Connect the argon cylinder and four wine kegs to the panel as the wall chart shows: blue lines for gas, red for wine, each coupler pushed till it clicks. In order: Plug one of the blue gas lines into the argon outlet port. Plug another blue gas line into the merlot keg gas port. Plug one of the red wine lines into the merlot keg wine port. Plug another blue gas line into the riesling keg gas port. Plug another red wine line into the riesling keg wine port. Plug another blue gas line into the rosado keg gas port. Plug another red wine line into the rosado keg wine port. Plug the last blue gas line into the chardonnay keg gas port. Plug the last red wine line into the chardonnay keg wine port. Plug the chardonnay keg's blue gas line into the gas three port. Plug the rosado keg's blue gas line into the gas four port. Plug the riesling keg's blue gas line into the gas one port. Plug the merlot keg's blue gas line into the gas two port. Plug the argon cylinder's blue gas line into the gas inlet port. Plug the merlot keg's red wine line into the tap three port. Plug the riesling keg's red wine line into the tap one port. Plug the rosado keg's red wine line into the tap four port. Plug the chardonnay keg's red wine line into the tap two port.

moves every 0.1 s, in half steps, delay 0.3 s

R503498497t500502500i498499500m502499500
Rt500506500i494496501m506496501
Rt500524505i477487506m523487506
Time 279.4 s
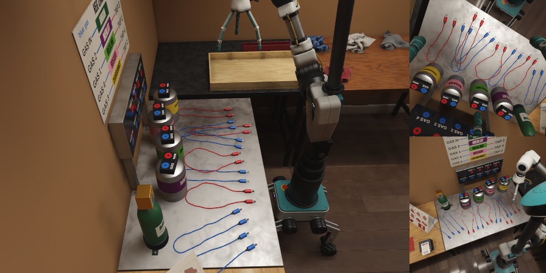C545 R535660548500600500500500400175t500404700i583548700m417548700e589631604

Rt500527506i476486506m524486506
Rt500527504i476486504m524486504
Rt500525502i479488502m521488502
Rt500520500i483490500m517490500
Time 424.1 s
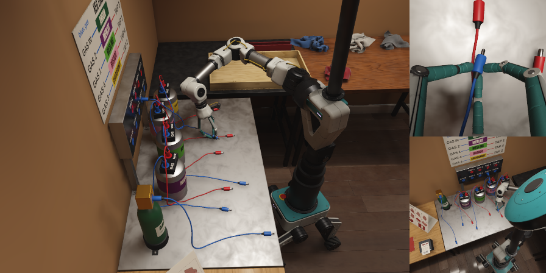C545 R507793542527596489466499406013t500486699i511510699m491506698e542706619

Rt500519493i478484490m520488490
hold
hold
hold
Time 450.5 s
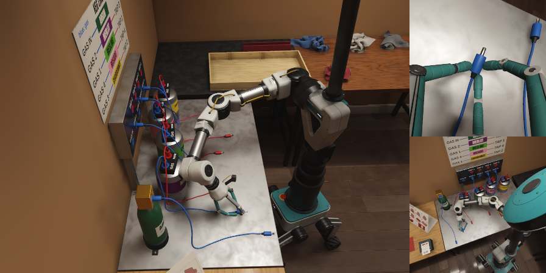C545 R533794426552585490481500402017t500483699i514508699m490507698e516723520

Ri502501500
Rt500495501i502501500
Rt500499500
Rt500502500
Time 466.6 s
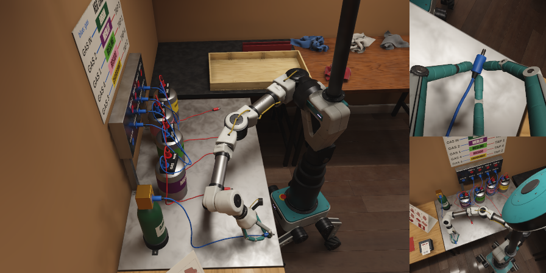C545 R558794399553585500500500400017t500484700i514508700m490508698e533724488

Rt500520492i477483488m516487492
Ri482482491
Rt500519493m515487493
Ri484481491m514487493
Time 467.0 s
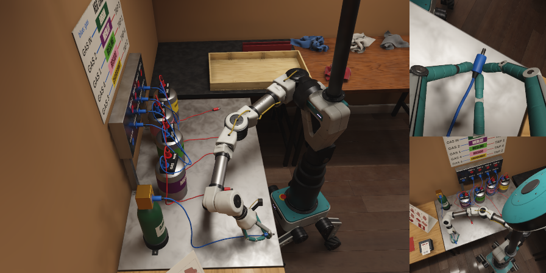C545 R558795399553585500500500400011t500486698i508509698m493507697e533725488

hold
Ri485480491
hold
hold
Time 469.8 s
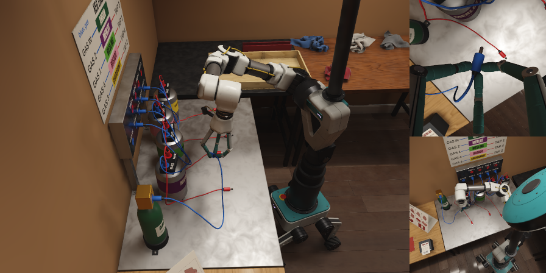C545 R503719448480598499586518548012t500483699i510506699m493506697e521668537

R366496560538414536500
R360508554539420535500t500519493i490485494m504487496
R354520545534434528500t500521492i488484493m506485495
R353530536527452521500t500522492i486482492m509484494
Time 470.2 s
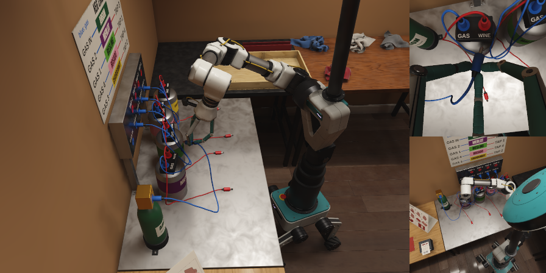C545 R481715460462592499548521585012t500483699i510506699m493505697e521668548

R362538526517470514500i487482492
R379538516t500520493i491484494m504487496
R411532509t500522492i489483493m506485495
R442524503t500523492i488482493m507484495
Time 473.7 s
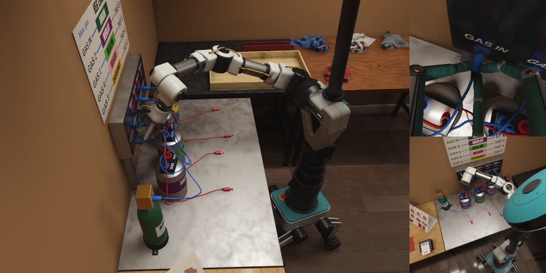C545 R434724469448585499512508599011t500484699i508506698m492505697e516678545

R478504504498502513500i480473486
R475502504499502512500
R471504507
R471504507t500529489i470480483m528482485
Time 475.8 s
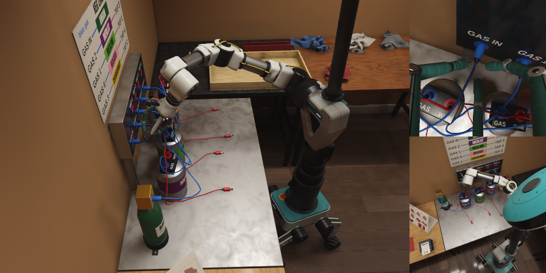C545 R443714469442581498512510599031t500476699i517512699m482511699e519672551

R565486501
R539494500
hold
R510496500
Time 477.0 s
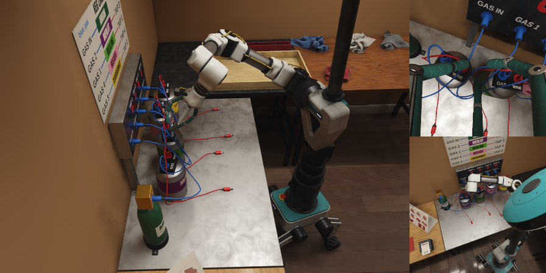C545 R466706471442582500513510599032t500477700i520511699m481511699e522665557

B513495471
Rt500499500
hold
hold
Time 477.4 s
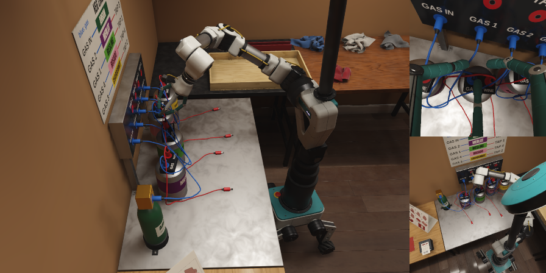C545 R453706497443582507526510596032t500478700i520511699m481511699e521665574

hold
hold
hold
hold
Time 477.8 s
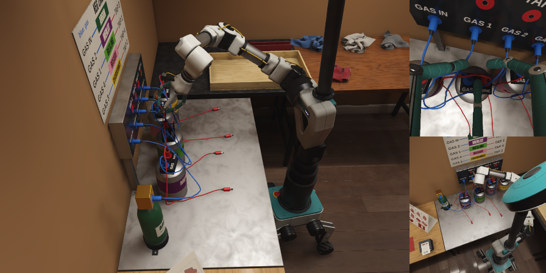C545 R454706495443582507526510596033t500477700i520511699m481511699e522665572

hold
hold
hold
R516504490500502500500t500498500i502501500m498502500
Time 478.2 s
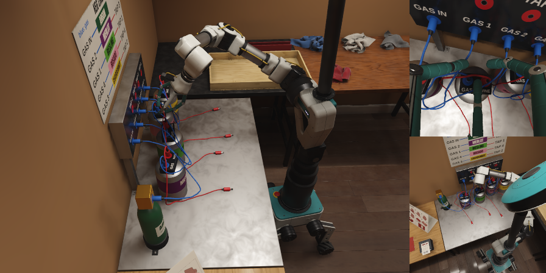C545 R454706496443582507526510596033t500477700i520511699m481511699e522665573

R530510481496506498500
R555524462487520494500m498501500
R575534448475538487500
R592546437465560480500
R601554432460578473500
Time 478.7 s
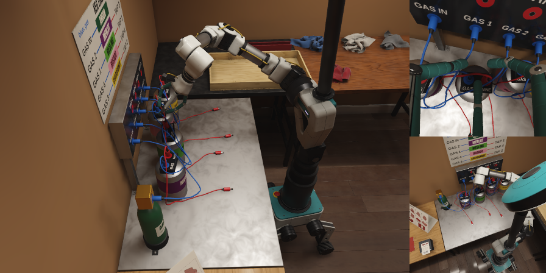C545 R456707494443582507528511595037t500475700i522512699m479513699e521665572

R601560432457592470500
R601562432460600469500
R598566433464602469500e485524441
R596570434468604470500e492512445
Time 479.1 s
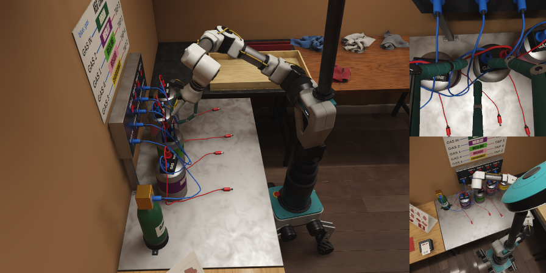C545 R471715484455589508559523578037t500475700i522512699m478513699e518668563

R592576436474606471500e491518446
R591580438479608470500e487530449
R588588441484610470500e482548446
R582594443491610469500
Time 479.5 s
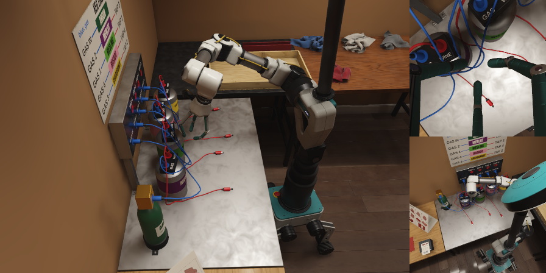C545 R487727474475597508593521529037t500475700i522512699m478513699e516670554

R576602446497610470500
R572608451502610470500
R564614453508610470500
R555620461513610470500
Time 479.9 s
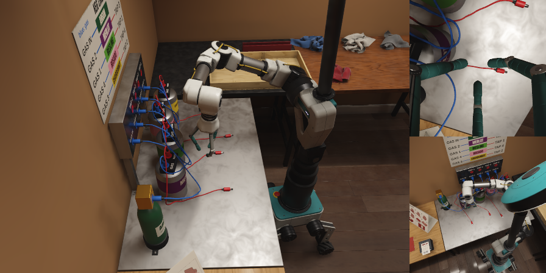C545 R500740465494599508597508476037t500475700i522512699m478513699e514675547

R548628466520606470500
R538632472523598471500
R528628480521576477500
R521618486514552485500
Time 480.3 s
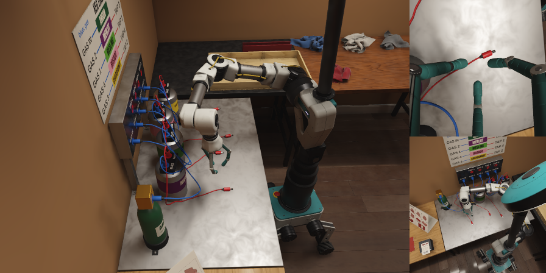C545 R512758458516598508566495425037t500475700i522512699m478513699e511687540

R513592493508530493500
R509564496
R504536497
hold
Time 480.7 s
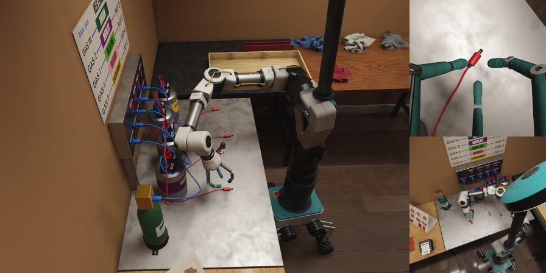C545 R519780454534594507523499403037t500475700i522512699m478513699e509704536

hold
hold
hold
R504506502500506500500t500502500i498499500m502499500
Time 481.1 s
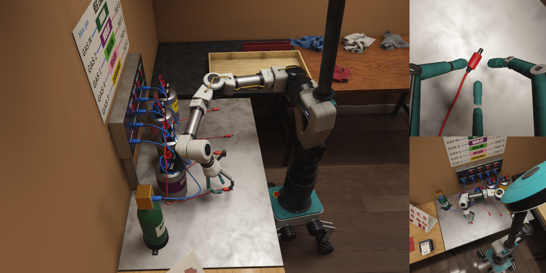C545 R519787454535593507519500402037t500475700i522512699m478513699e509706536

R504516502500512500500t500505499i495497499m505497499
R503526504500514500500t500502500i499499500m501499500
R503532504500512500500
R504532502500508500500i501501501
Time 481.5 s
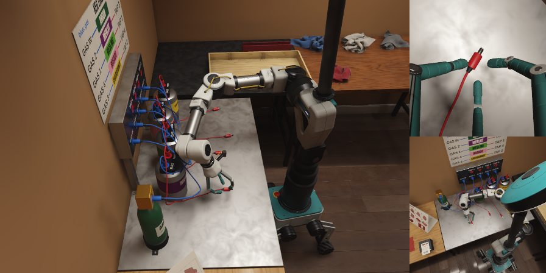C545 R519788454535593506516500401032t500477699i520511699m480511699e509707537

R504528500
hold
R503508499
hold
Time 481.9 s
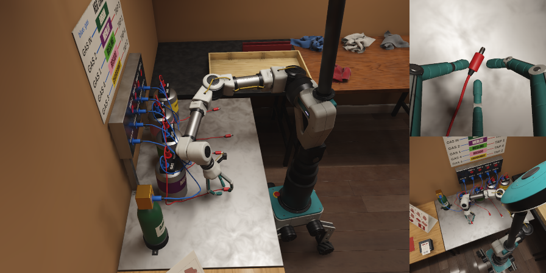C545 R519793454536593504511500401033t500477700i520511700m480511699e509709538

Rm497501502
hold
Rm495502503
Rt500503500i497498500m498500502
Rt500509500i492495500m504497502
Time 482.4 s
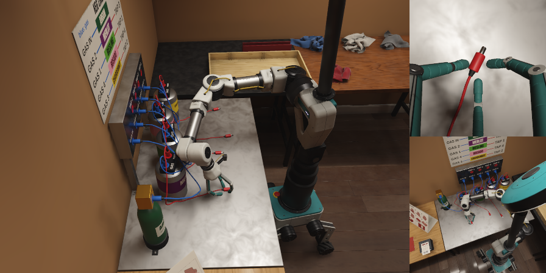C545 R519794454535593503511499401030t500477700i520511700m484510698e509710538

Rt500503499i497498499m500499500
Rt500509497i489494496m509494497
Rt500514495i481489492m515490494
Rt500519493i477486490m520488492
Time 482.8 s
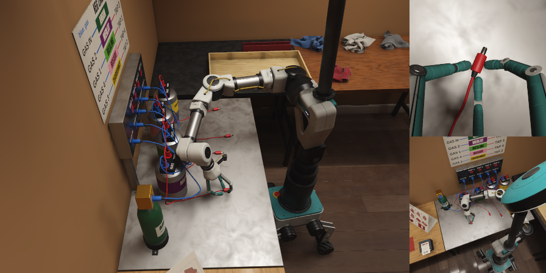C545 R519794454535593503511500401020t500483700i515509700m488508699e509710538

Rt500512496i490489495m509493496
Rt500513496i496489498m506493497
R501500498i497488497m506492497
R501502498
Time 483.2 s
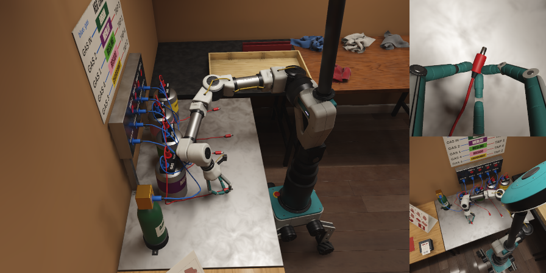C545 R519794454536593504511500401011t500484698i507508697m493506697e509710538

R503506499
R503506499i496487497m505492497
R503506499
Rt500516495i494485496m507490496
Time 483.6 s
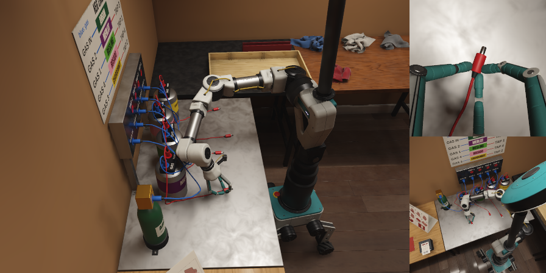C545 R519795454536593504511500401012t500484698i508508697m493506697e509711538

Rt500518494i492483495m510488495
Rt500519493i490481494m511487494
Rt500518494i491481494
hold
Rt500519493i492481494m510487494
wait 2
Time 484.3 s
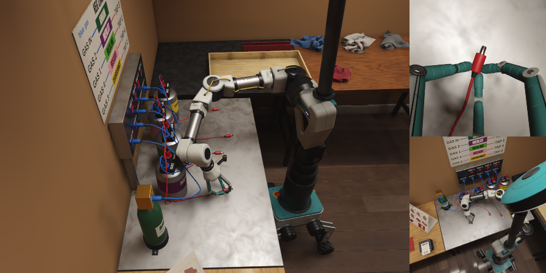C545 R519795454536593504511500401011t500484699i508507697m494505697e509711538

R502488501i493481494m509488494
R503468504501500503500
R502428510497492510500
R503390517492480516500t500514496i488493496m508494497
R500362531486456524500i488494496
R497352546481434529500
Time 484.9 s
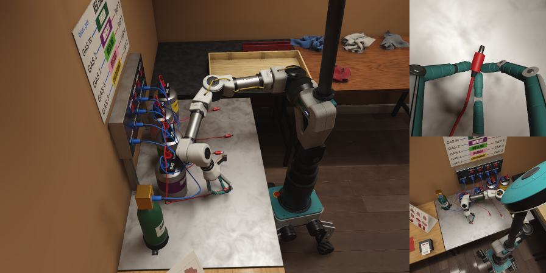C545 R519793454535593504511500401010t500482698i510505697m495504696e509708539

R491352558480418530500
R487356570483410530500
R483362579488404528500
R479368588491402527500
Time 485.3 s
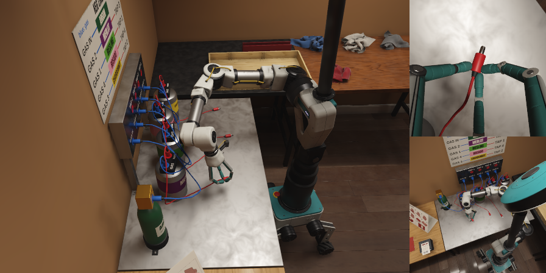C545 R518775459524597503530495405011t500483698i508508697m494506697e509697545

R473374594496402527500
R469380598498402526500e530446600
R462386602503402526500e535450600
R456390606508402524500e535464600
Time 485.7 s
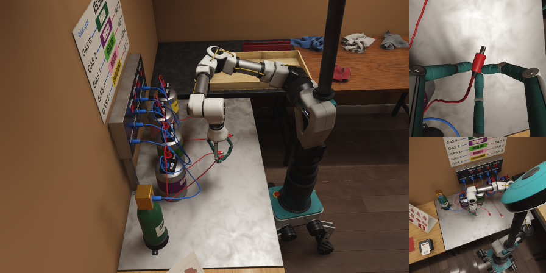C545 R514753471506600502574497433011t500484698i508508697m494506697e512683558

R453394608511402523500e538472599
R447402610513402522500
R440408611517402520500e546478597
R433414612521402520500e549480594
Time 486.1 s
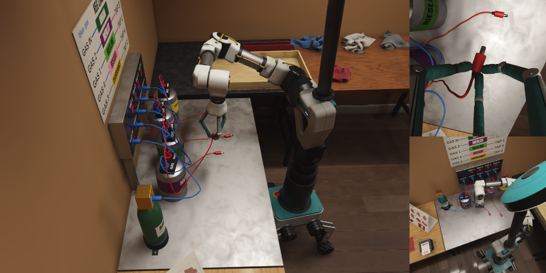C545 R506732489489599501599511487011t500484698i508508697m494506697e519674578

R425418610522404518500e547488586
R417424608524404519500e541496574
R408432604527404518500
R399438599528404516500
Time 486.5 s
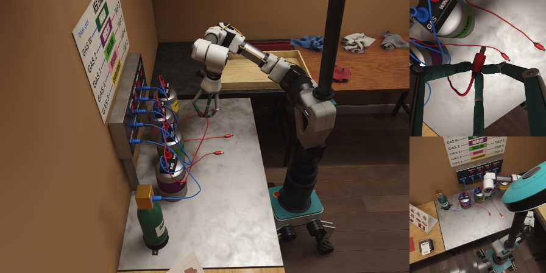C545 R495718507478598500589520541011t500484698i507508697m494506697e526670593

R389446592530406515500
R377456586531410513500
R363466572529424510500
R355476562523442507500
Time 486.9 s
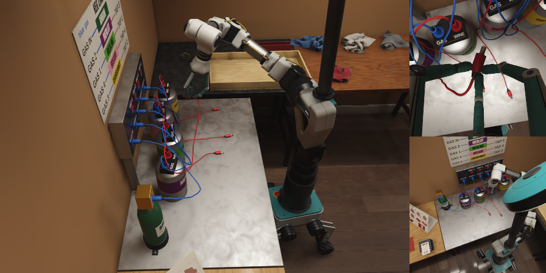C545 R481708522470595499560519578011t500484698i507508697m494506697e530671601

R360486542515464505500t500515496i489489495m512491494
R375496527t500517495i487487494m515490493
R404500513t500519493i485486492m517489491
R435502505t500519493
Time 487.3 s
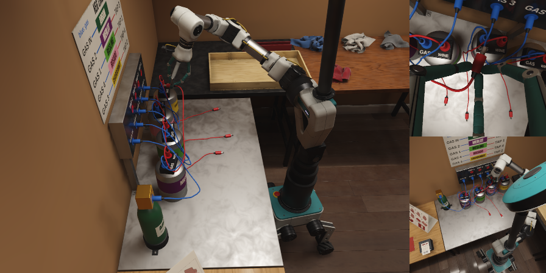C545 R460702535466594499520508598011t500484698i507508697m493506697e530673601

R464498500501498503500
Rm516489492
R496498498
Rt500513496i493490496m509493496
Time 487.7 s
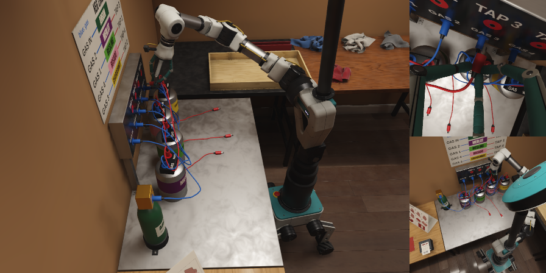C545 R441702539465594500512505599010t500484698i506508697m494506697e525673594

R503498499
hold
Ri492489496
R502496496
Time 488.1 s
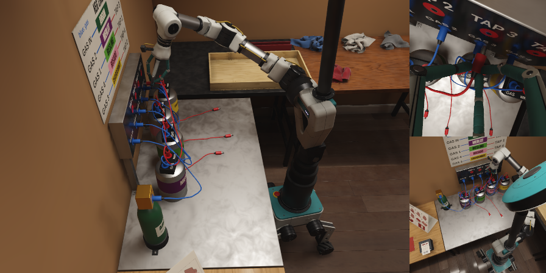C545 R440702539465593499511505599010t500484699i507508697m494506697e525673593

R495496497501498503500
R487496496502496505500
R479496496501494507500
R477496497
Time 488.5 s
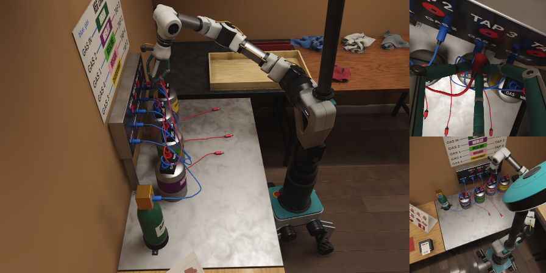C545 R439702539464593499511505599011t500484699i507508697m494506697e525673593

R479496496
R483498498501498503500
R484498496
R486498497
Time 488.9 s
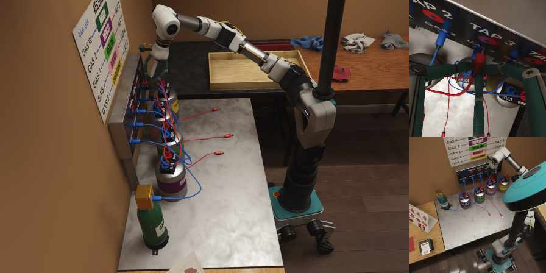C545 R436702539462592499509505600011t500484699i507508697m494506697e524673592

R490498497
Rt500514496i491488495m511492495
Rt500516495i490487494m514491493
Rt500518494i488485493m517490492
